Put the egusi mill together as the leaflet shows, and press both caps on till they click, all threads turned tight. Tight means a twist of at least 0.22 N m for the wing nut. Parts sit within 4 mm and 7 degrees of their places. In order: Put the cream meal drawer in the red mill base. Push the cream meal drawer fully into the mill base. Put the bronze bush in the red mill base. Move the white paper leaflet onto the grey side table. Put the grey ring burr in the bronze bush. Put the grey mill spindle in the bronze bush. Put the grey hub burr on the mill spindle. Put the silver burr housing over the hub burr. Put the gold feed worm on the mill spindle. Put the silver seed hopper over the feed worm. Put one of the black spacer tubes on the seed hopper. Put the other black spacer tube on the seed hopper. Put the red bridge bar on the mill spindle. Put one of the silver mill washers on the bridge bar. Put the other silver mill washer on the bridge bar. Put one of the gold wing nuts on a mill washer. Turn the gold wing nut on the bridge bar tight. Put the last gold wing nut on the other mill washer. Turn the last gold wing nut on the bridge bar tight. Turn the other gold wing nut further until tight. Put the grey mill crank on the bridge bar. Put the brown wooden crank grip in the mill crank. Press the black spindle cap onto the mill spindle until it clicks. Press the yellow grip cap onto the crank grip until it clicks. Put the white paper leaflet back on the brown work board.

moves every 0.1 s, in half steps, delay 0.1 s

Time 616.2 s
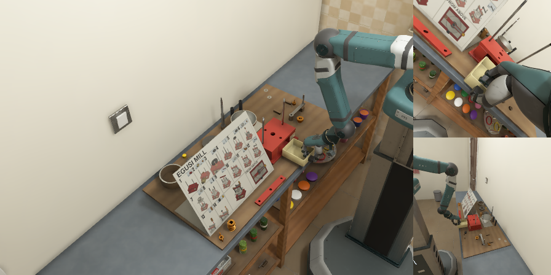C546 R579832533502600498423503564019t519528625i524563625m506562625e581695536

R485506513
hold
R498502502500500500500
R500500500
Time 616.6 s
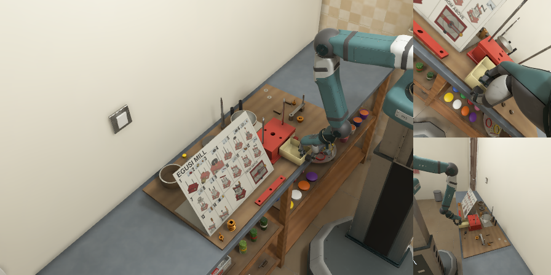C546 R577833535502600498423503564019t519528625i524563625m506562625e581695536

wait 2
R498500502
R495500507
R493500507
R493498507
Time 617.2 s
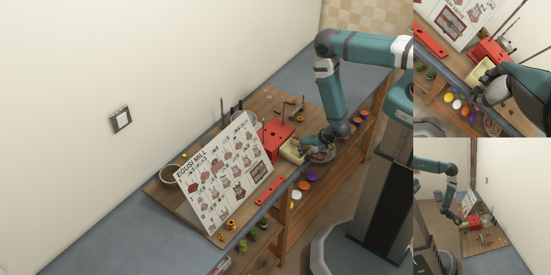C546 R576833536502600498423503564019t519528625i524563625m506562625e581695537

R493498507
R493500507500502502500
hold
R498500502500500500500
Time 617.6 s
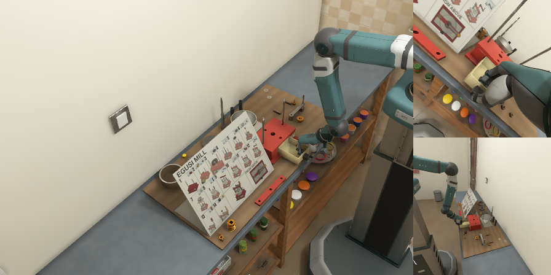C546 R575833537501600498424502564019t519528625i524563625m506562625e581695537

hold
hold
hold
R491500507
